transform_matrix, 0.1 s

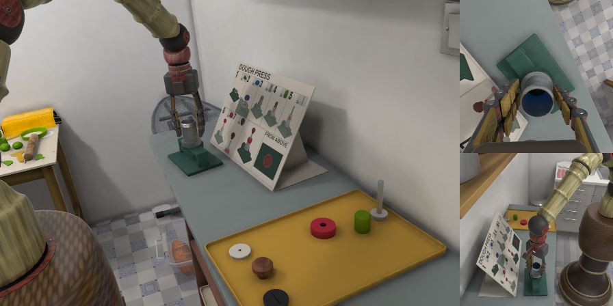R 485 524 113, 0 0 -100, -90 44 0, 57. Camera 260 -627 574, 26 86 -43, 94 -34 -11
matrix: -0.436 -0.900 -0.002 0.485 -0.900 0.436 -0.004 0.524 0.005 0.000 -1.000 0.113; gripper: 0.057

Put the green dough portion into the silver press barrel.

matrix: -0.436 -0.900 -0.002 0.484 -0.900 0.436 -0.005 0.524 0.005 0.000 -1.000 0.120
